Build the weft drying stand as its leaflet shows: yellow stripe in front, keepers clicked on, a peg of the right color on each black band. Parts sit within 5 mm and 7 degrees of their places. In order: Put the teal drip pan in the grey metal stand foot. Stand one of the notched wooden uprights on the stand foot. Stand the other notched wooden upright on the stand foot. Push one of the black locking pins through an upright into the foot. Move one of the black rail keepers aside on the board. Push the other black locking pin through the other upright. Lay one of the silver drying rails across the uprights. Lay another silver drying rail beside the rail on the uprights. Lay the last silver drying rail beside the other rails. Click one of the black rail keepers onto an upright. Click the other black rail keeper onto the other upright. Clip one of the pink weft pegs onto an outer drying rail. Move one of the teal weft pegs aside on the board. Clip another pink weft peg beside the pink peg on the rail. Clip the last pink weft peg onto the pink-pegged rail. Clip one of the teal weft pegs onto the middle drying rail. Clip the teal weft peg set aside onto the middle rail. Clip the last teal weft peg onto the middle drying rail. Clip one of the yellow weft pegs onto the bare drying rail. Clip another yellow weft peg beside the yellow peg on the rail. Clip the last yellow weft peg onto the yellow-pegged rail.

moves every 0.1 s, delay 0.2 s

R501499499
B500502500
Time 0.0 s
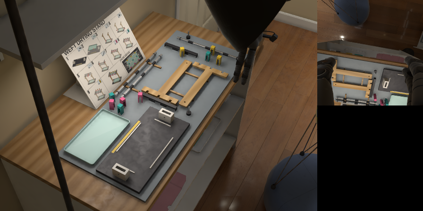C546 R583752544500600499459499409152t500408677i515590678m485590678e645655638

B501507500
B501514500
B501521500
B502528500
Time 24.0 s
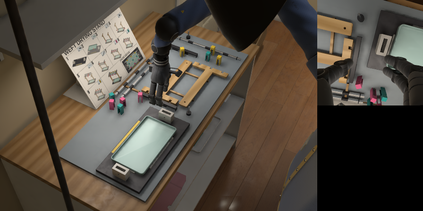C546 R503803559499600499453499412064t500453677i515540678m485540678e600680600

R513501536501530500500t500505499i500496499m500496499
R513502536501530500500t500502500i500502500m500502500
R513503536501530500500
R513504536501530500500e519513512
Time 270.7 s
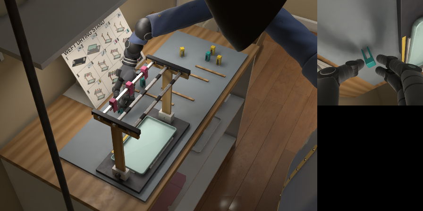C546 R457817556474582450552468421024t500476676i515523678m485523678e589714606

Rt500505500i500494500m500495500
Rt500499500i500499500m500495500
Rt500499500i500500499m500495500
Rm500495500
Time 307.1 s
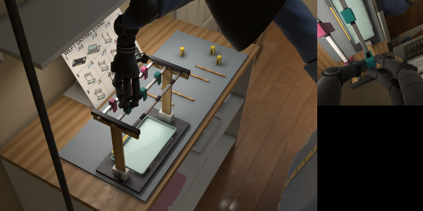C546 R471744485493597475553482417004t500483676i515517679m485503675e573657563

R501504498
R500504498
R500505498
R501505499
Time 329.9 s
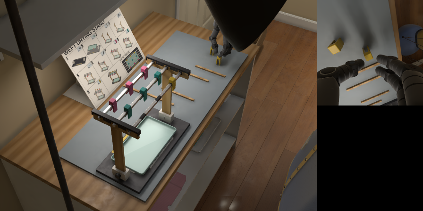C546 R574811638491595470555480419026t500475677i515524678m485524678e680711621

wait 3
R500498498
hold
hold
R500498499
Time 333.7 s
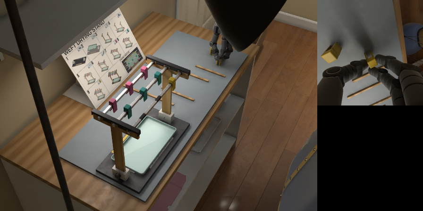C546 R573817638491595470552479417006t500485677i515520678m485506677e682716621

R480457474502501511500
R474453465503501511500e516502497
R473453461502500509500t500507497m500499499e507495498
R472452458502500508500t500508497i500489497e500489498
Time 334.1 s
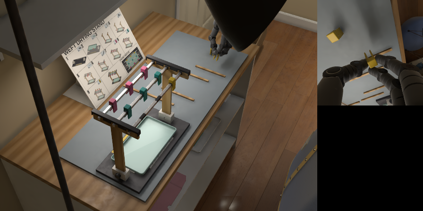C546 R567802631478594474553489416006t500485677i515520678m485506677e690719620

R473453457502500506500t500509496i500488496m500498499e496488499
R475451456502500505500t500510496m500497499e491484499
R477451456502499504500e488480499
R478452455502499503500i500487496e485475498
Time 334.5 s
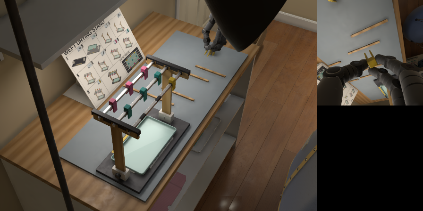C546 R556784616470593478553497415005t500485677i515520678m485506676e689714619

R478453453502499502500e481471497
R478455453e477467495
R477455452501500500500e474463493
R477458450501500499500e471462491
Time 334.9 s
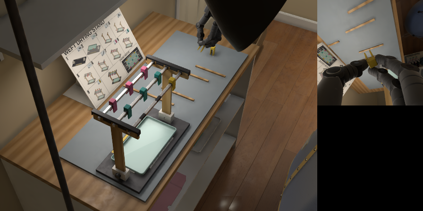C546 R546765598466592481554503416005t500485676i515519679m485506676e682703618

R476460448501499499500e468462489
R476463447501499499500e466462487
R475465445501500498500e463461485
R474470444500500497500e460463483
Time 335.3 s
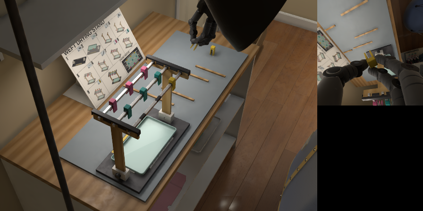C546 R536747577467593484554504416005t500485676i515519679m485506676e669685614

R472474442499499497500e457465480
R471478441498499496500e454468478
R471483440498500495500e451471476
R470489440497500495500e448476475
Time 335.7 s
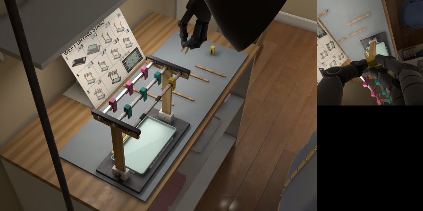C546 R523733551472595484554502416005t500485676i515519679m485506676e645663603

R470494439497500494500e447481475
R470499440496500493500e445487474
R470504441495500493500e444492474
R471509445495500492500e445499476
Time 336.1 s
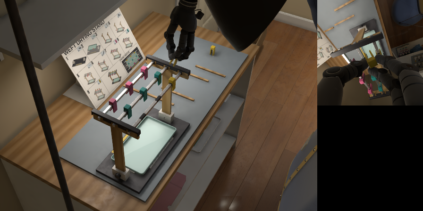C546 R510729525481596481554495416005t500485676i515519679m485506676e621652590

R474512450495500492500e448504478
R481514462495500492500e459508484
R488512474495500494500
R495507488497500497500i500486495m500498499
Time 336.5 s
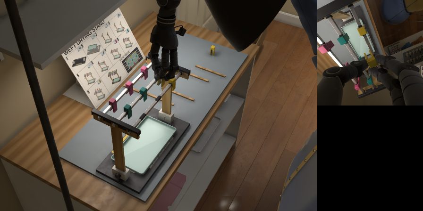C546 R499733505491597476553484417005t500485676i515519679m485506676e603651582

hold
hold
hold
hold
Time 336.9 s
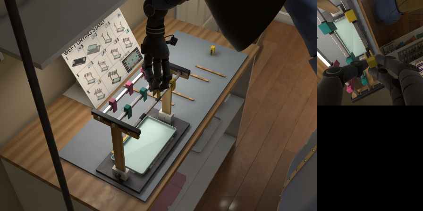C546 R496737499497596472552477417005t500485676i515519679m485506676e596653579

hold
R500499498
hold
R501500498
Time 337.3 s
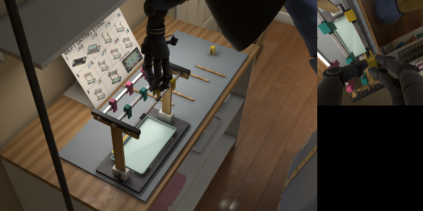C546 R496737499497596472552477418005t500485676i515519679m485506676e595653579

R502502499500500499500
R502503499
R502504499
R502504498
R501503498
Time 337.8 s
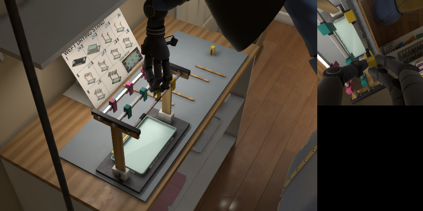C546 R496738499498596472551477418005t500485676i515519679m485506676e595654579

R501503498
R501503498
R501504498
R500504499
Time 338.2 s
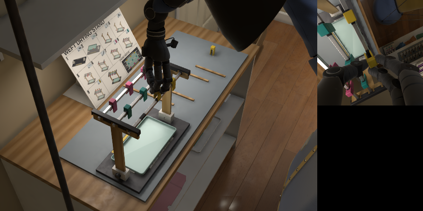C546 R496740499498596472552477418005t500485676i515519679m485506676e595655580

R500505499
R501505499
R501505498
R501504498
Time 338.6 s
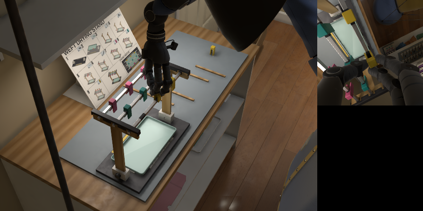C546 R496742499498596472552477418005t500485676i515519679m485506676e594656581

R501504498
R501504499t500509496i500485494m500499500
R501505499
R501505499
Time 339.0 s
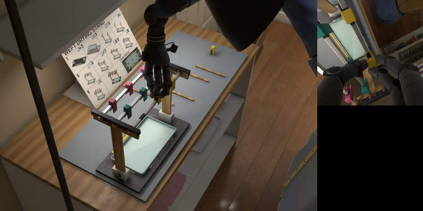C546 R496745499498596472551477418005t500485676i515519679m485506676e594657581

R500504498
R500504498
R500503498
R501501499
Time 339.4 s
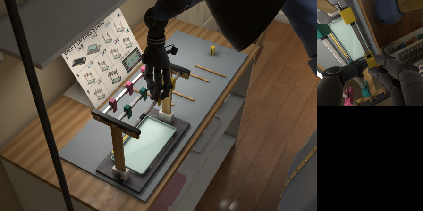C546 R496747499498596472551477418005t500485676i515519678m485506677e593659582

Re501500500
hold
hold
Rt500508497i500489496
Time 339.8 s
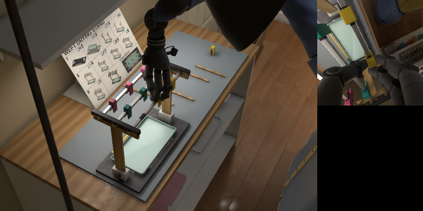C546 R497748499498596472551477417005t500485676i515519678m485506677e593659582

Rt500503499i500496499
Rt500499500i500501500m500501500
Rt500498500i500502500m500502500
Rt500497500i500503500m500504500
